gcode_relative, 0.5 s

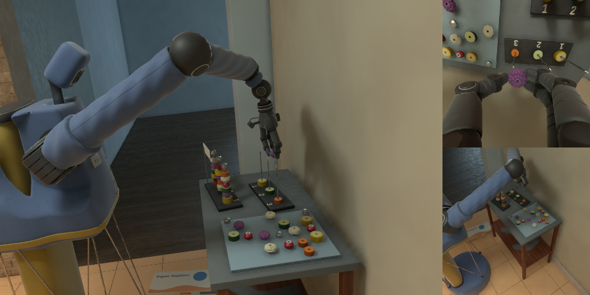R 845 22 242, 14 1 -99, -15 99 -1, 30, tips 0 -26 176, 15 26 178, -15 27 178. Base. Camera 556 -1370 736, 5 95 -31, 99 -8 -9

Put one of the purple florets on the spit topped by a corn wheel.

G91 G1 X-17.1 Y113.3 Z0.5 A0.0 B0.0 C0.0 S15.0
